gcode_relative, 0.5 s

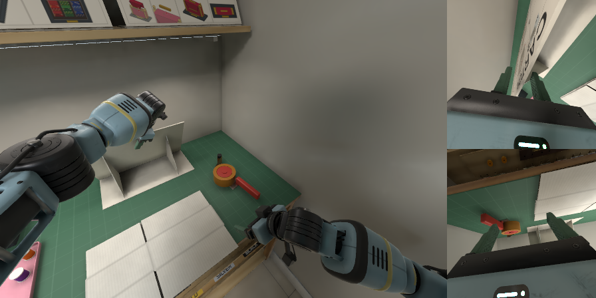R 413 -110 107, 55 38 -74, -57 83 0, 100. L 698 321 232, 18 56 -81, -75 -45 -49, 40. Base. Camera 138 -5 624, 78 -4 -62, -6 -100 0

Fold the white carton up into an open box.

T2 G91 G1 X0.1 Y1.0 Z0.0 A-0.1 B0.0 C0.2 S50.2
